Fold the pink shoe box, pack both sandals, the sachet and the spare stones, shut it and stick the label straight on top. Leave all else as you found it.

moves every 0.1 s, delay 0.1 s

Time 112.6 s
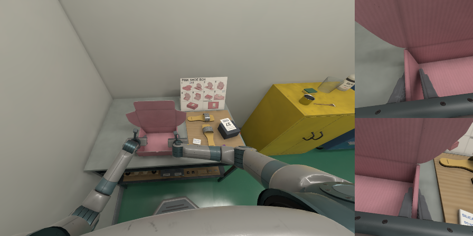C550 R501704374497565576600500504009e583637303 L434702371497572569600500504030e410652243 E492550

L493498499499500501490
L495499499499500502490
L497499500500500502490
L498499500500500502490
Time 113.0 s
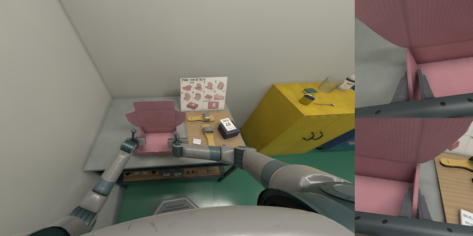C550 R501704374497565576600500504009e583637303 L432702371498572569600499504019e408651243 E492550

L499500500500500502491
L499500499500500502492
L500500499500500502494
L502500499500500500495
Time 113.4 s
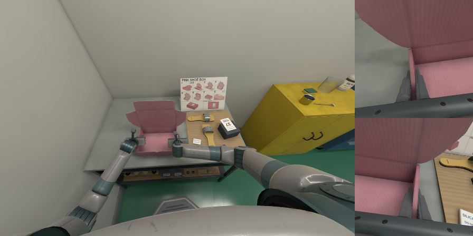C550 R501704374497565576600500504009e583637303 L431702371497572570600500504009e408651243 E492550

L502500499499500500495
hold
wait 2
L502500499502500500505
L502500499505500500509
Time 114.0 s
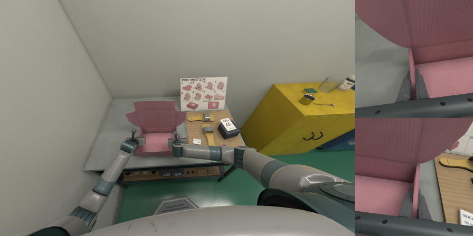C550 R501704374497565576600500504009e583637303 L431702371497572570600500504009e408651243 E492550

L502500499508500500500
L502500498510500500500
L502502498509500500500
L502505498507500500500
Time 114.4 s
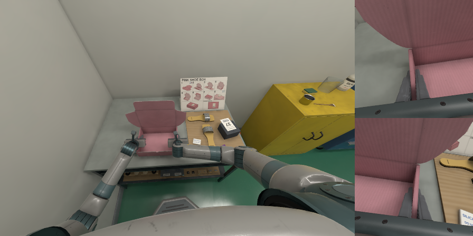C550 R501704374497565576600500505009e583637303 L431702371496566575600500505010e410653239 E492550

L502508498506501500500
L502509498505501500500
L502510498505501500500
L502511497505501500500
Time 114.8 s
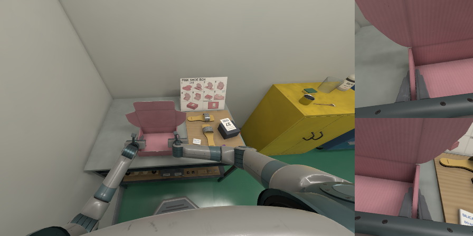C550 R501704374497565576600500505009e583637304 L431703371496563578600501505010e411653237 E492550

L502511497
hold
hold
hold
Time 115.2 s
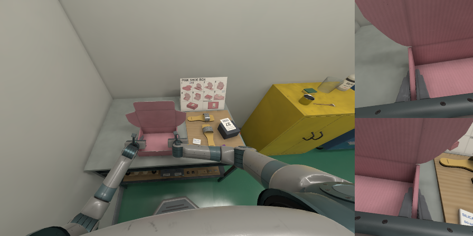C550 R501704375497565576600500504009e582637304 L431703371496563577600501505010e411653238 E492550

hold
hold
hold
R499499501502500500523 L501509498507500500522
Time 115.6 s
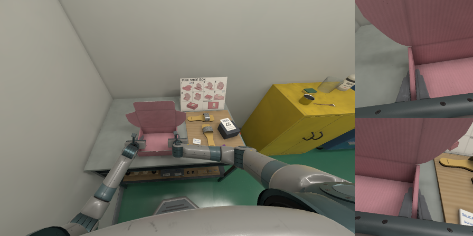C550 R501704375497565576600500504009e582637304 L431703371496564577600501504010e411653238 E492550

hold
hold
hold
R501493499e500497504 L500500498
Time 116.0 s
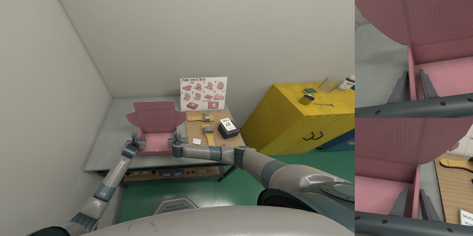C550 R501703375496564576600500505032e582637304 L432704371497564576600500504032e410653238 E492550

R501479498e504494507 L500486498
R503462496e511490510 L499468496
R508449494499500500500e517487511 L497449494507500501500
R520447493497500500506e527482512 L492441491504501502503
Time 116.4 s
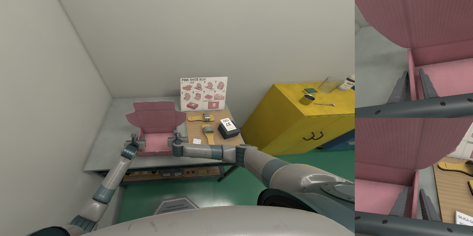C550 R502696373497564577600500504032e584636304 L432699370497562578600500504032e411653235 E492550

R537455496494500499500e539477510 L484448489501502504500
R556469499490500499506e553471507 L474463488498503507505
R573483502487500499500e566464502 L463478487495505510500
R592493508485502497504e574458498 L447490486493505513500
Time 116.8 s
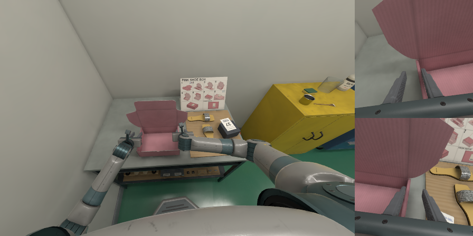C550 R510682372493570571600502507050e595630308 L430684367498561579600503500046e403651233 E492550

R610500515484504494500e576452496 L426498484491504517496
R500499498500500500492 L500499499500500500500
R502498499
hold
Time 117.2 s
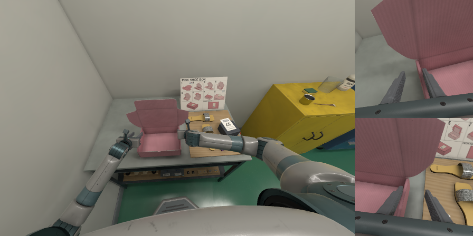C550 R512681371485573567599510511061e604625308 L431682365504562578600501495047e398648233 E492550

L497499498500499503506
hold
R503501500500501498518 L498500499500499502497
R502504501500501498500 L496502500
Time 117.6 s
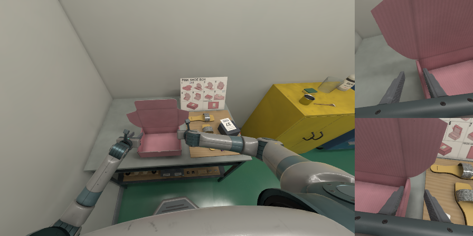C550 R513681371486573567599508511073e604625307 L431682365502562578600502495052e398649233 E492550

R497507501 L497505501
R495510502 L495508502
R494511502e491503502 L494509502
R494512502e491503502 L493509502
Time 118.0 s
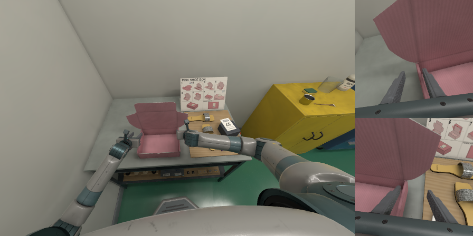C550 R512683372488573567599507510077e602626307 L429684366502562578600503496050e398648233 E492550

R494511502e492503502 L494508502
R495508501 L495507501
R498504500500500500505 L496507500499500501526
R499501500
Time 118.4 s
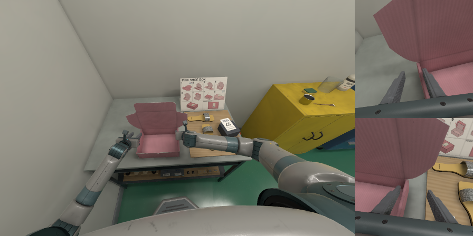C550 R510686373488573567599507510078e600627308 L428685367503562579600502495052e397648234 E492550

hold
hold
hold
hold
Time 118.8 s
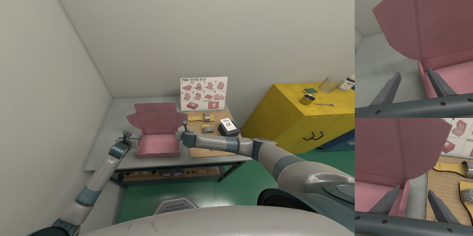C550 R510686372488574567599507510082e600627308 L427687366502563578600503495076e397648233 E492550

hold
hold
hold
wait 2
L500499498
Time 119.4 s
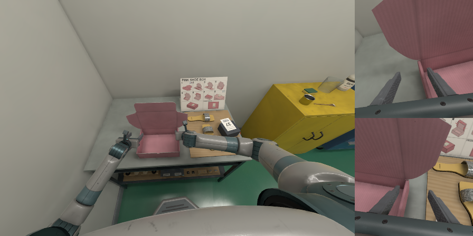C550 R510686372488574567599507510082e600627308 L427687366502563578600503495076e397648234 E492550

hold
hold
hold
R500487496 L500486496
R503475493 L499474493500500500497
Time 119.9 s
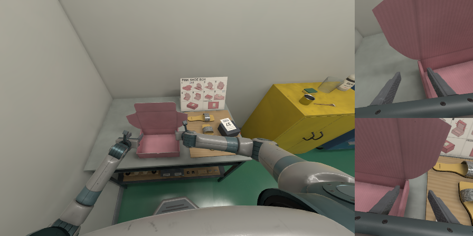C550 R510686372488574567599507510082e600627308 L427687366502563578600503495076e397648233 E492550

R515468492498500500500 L494469490499500502500
R531472494496500499500e529478504 L487475488498501504493
R554481498492501498500e546469500 L475487487497502507500
R573490502489501498497e558461495 L465499486496503510493
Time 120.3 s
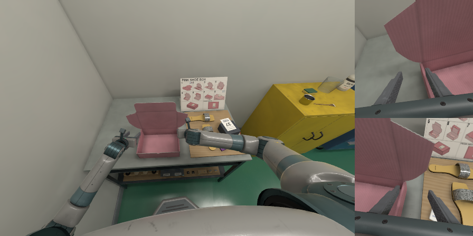C550 R516678370488575565599507510082e605624308 L425678363500564577600505495066e394647233 E492550

R583497507487501497500e561456492 L458507485494503511500
R583500513486501497500e556454493 L456510484494503512493
R574500525486501497500e541457499 L455510484493503512500
R564502536486501497500e525463507 L456511484493503512500
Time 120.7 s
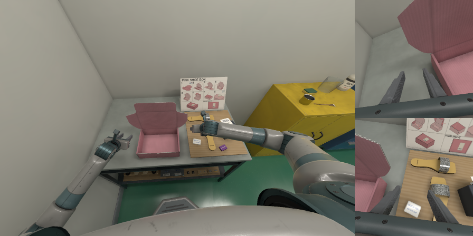C550 R540677373491584554600505509079e623611307 L412680359495568573598517491052e384641231 E492550

R551503551487501497500e506471518 L463508488494503510500
R541505563487501498500 L473506491496502507500
R532505573487501498500 L484503495498501504500
R526505577487501498497 L492501497499501502497
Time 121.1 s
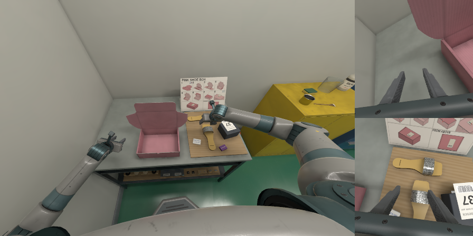C550 R557679390495591541600503507079e628601311 L401683355490571569595526487052e376635229 E492550

R521504573488501497497 L498500498500500501497
R518504567490501497500
R515504558492501497500
R511502540495501498500 L500498499500500500500
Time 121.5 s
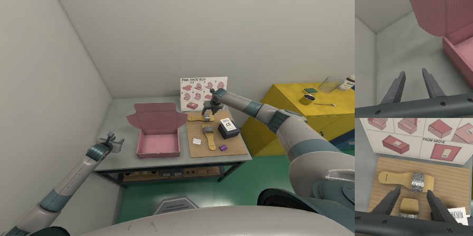C550 R564681413497596528600502506076e615597323 L399684354489572569595528486049e375635228 E492550

hold
R503500506
hold
hold
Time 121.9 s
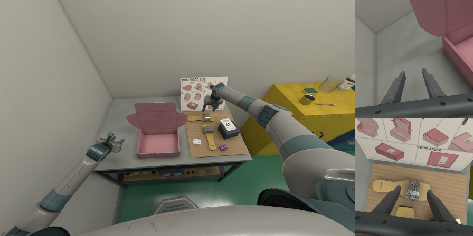C550 R566681421498597524600501505076e605596330 L400683354489572569595528486049e375634228 E492550

hold
R500518500500499499500
R500535501
R500545500e473517503
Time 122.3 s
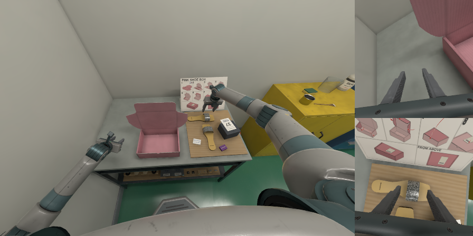C550 R567684422499597524600500506076e604596330 L399683355489572569595528486049e375634229 E492550

R500541500500499500497
R501533499
R501525499
R500515499
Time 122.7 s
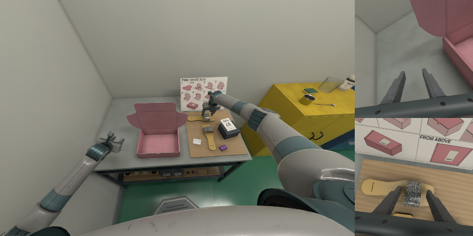C550 R567697422498597524600500507073e597602330 L399683354489572569595528486049e375634229 E492550

R500507498501500500460
R500502498501500500460
R501500498500500500460
R500500498500500500490
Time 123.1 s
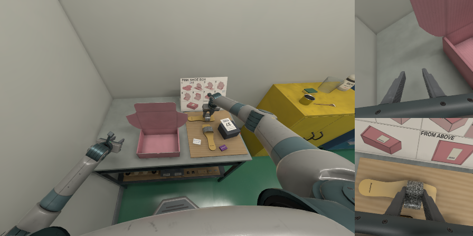C550 R567700422498597524600500507043e594603330 L400683354489572569595528486049e375635229 E492550

R500497498500500500490
R500483498500500500490 L500499499
R500465498
R500446495
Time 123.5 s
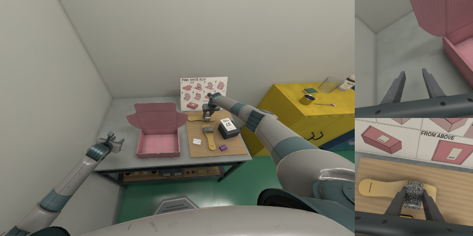C550 R566698421498597524600500507043e595603330 L399683354489572569595528486049e375634228 E492550

R499437487
R497442473e541477492
R494452459e544481486
R492469440e546489478
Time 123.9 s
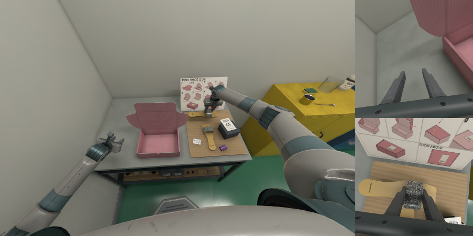C550 R566680417499597525600499507043e606597329 L399683354489572569595528486049e375634228 E492550

R490481425e545496472
R489491414e543501467
R487496408499501500500e538503467
R486499406e533504468
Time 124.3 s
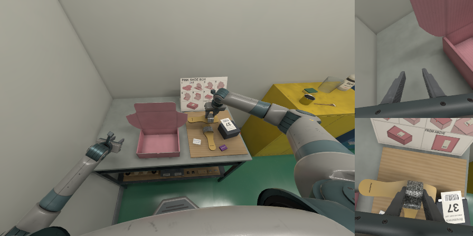C550 R563674395499597525600499507043e622594320 L399683354489572569595528486049e375634228 E492550

R486499406
R484500409
R480500414
R472500428
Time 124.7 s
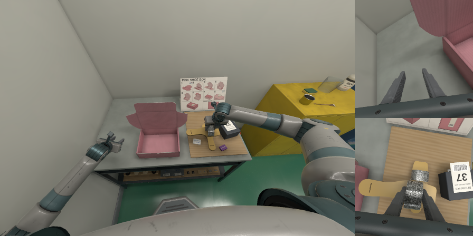C550 R558674366499597525600499506043e632595310 L399683355489572569595528486049e375634229 E492550

R463499444499501501500
R450499466e468523516
R439499485e452524528
R427499504
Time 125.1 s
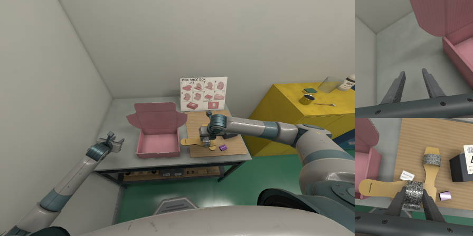C550 R543674349499597525600500505043e626603311 L399683355489572569595528486049e375635229 E492550

R419499518
R414499525
R413498529
R412498529e412508533
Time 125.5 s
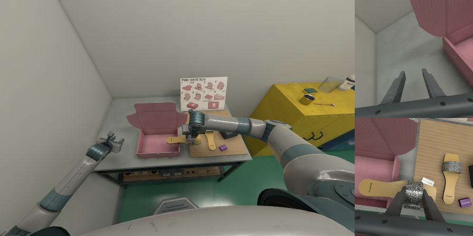C550 R518674356499597524600500505043e601611323 L399683355489572569595528486049e375635229 E492550

R412498530e411503529
R413498530e411498524
R419497529e416496518
R441497520e439495511 L501499499
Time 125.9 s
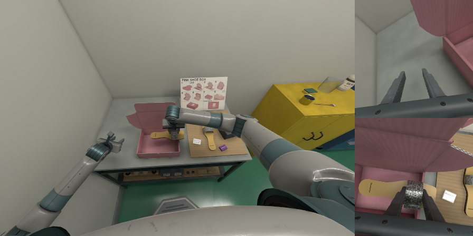C550 R493675364500597524600499505043e580611330 L399683354489572569595528486049e375635229 E492550

hold
R490498503501500501500
hold
hold
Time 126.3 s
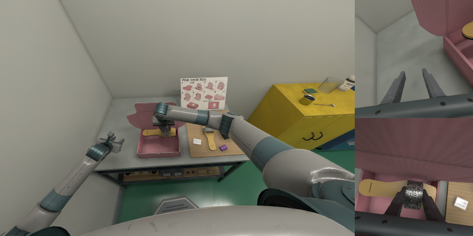C550 R482674368499597524600499505043e565610332 L400684354489572569595527486049e376635229 E492550

hold
R500520500
R500541500
R501559499
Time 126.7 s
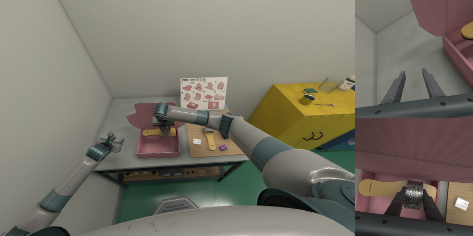C550 R481677368499597524600500505043e565611332 L400684354489572569595527486049e376635229 E492550

R502562498
R502555499e492520485
R502545499e493515489
R501529499
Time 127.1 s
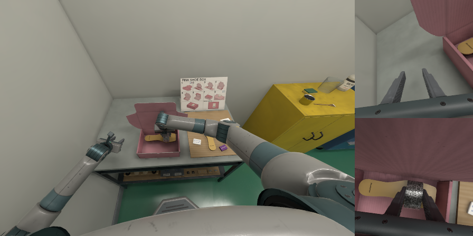C550 R481696368499597524600499505043e562618327 L400684354489572569595528486049e376635229 E492550

R501515499500500500521
hold
hold
hold
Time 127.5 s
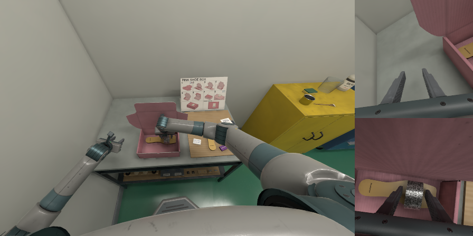C550 R481701368500597524600499505064e561620325 L400683355489572569595527486049e376634229 E492550

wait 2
R501477499
R502455498
R508440497500503501500
R518443493499507501503e521482512
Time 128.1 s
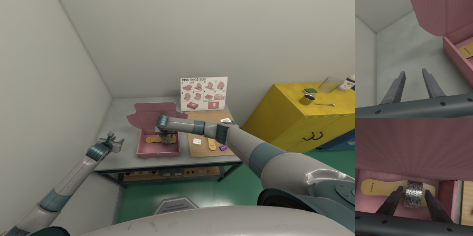C550 R482697368499597524600499504064e562619326 L400683355489572569595527486049e376634229 E492550

R535456488498515501500e531489505
R551469483497523501500e540497498
R567483478496531501500e551506488
R579492474496536501500e558511480
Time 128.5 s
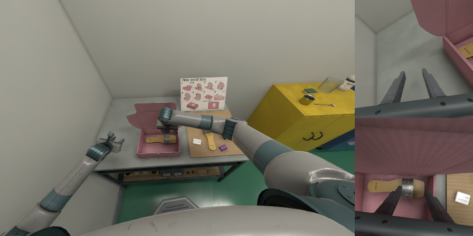C550 R492680365502597522599501488067e576616328 L400684355489572569595527486049e376635229 E492550

R584497474496539501500e560512474
R586499476496540500504e560510471
R584501485497540499500e554506473
R581502496498540498500e548501476
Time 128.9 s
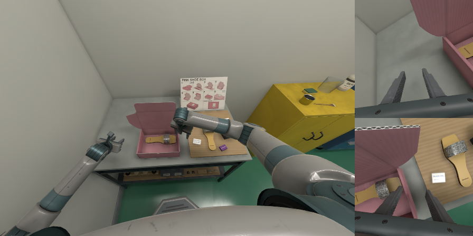C550 R514679358507598517588502453071e590618321 L400683355489572569595527486049e375634229 E492550

R577502511499540498500
R573503525499540497504
R569503540500540497500
R566504551501540496500
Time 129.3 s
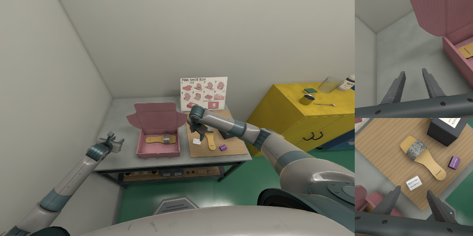C550 R539680360515598510559499419075e605618314 L399683355489572569595528486049e375635229 E492550

R564504559503540496500e499489511
R560503559503538495500e493487516
R544502543503527496500
R524500524
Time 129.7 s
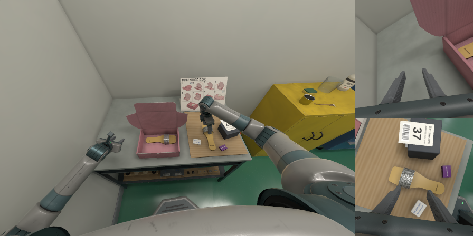C550 R562682380523597502514499401075e605614317 L399683355489572569595528486049e375635229 E492550

hold
hold
hold
hold
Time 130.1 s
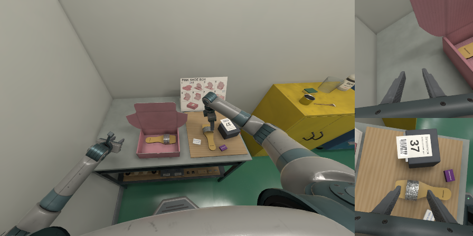C550 R566682383524597501506500400075e605614318 L399683354489572569595528486049e375635229 E492550

hold
hold
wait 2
R501518501
R502535502
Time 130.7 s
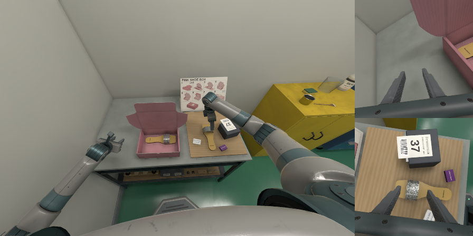C550 R566682384524597502506500400075e605614318 L399683355489572569595528486049e375634229 E492550

R502545502
R502541501500499500497
R501533500
R501525499
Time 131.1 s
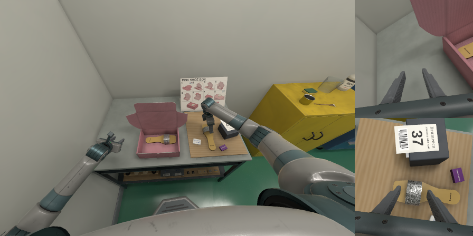C550 R566695384524597501506499400072e601618317 L399683354489572569595528486049e375634229 E492550

R501516499501500500500
R500508499501500500460
R500502499501500500460
R500500499501500500460
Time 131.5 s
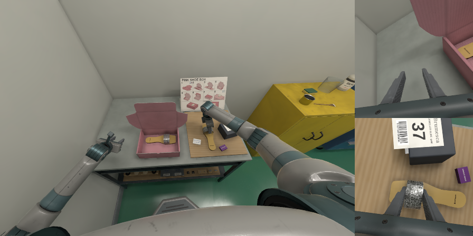C550 R567700385525597501507500400043e599620316 L399683355489572569595528486049e375635229 E492550

R500500499501500500490
R500497499501500500490
R500482499501500500490e506492504
R499464499
R496446497500498501500
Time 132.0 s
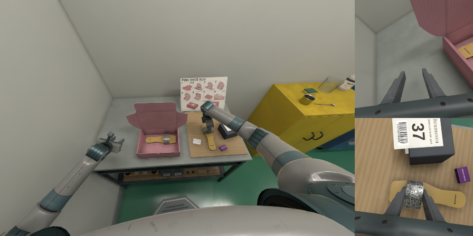C550 R566698384525597502507501400043e600620315 L399684354489572569595528486049e375635229 E492550

R491439492499496501500
R480443484498491502500
R469453475498485502500
R454468463497478502500e498498503
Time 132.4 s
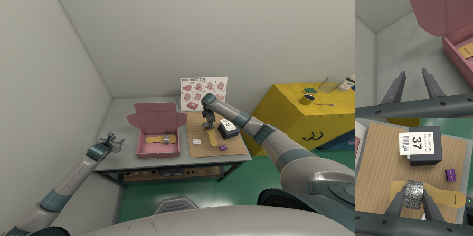C550 R563680382523597503513501401043e605615317 L399683354489572569595528486049e375635229 E492550

R441481455497473502500e491504502
R430490451497469503500e485501508
R424496451498466503500e478500512
R420498456498465503500e468501515
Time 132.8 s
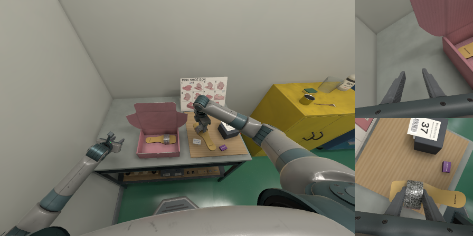C550 R544674369519598508541499409043e604615318 L399683355489572569595528486049e375635229 E492550

R417499460498464503500e458505516
R414499468499465502500e447506517
R411498474500465502500e440504518
R410499478501465501500e435502517
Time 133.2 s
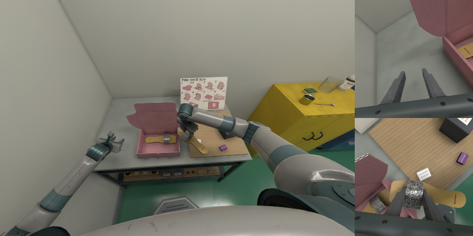C550 R518674357513598513573500431043e592616323 L399683355489572569595528486049e375635229 E492550

R409499481502465501500e431499516
R409499482502465500500e429496514
R408498482503465500500e427492511
R409498482504465499500e426490508
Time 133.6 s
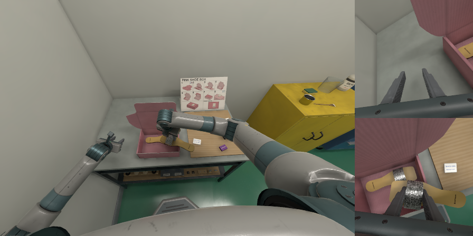C550 R488674351506598518593501464043e571616328 L400683355489572569595528486049e375634229 E492550

R413498483504466499500e428488504
R431498486504473499500e443489502
R453498491503482500500
R477498495501490500500
